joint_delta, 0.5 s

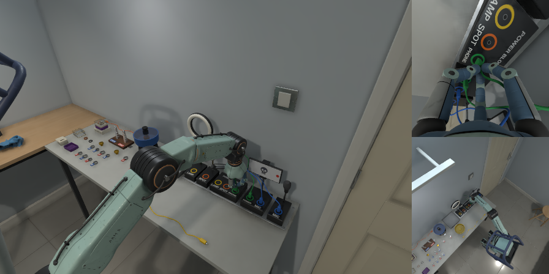R joints 11 40 59 4 60 -12, 649 -115 83, 19 0 -98, 98 1 19, 4, tips 0 -9 146, 10 5 147, -9 5 146. Torso joints 177. Base. Camera -34 -437 818, 68 49 -54, 58 -82 -1

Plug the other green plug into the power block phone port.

R500514504501487499499t500513493i479488486m520488486 B500500500
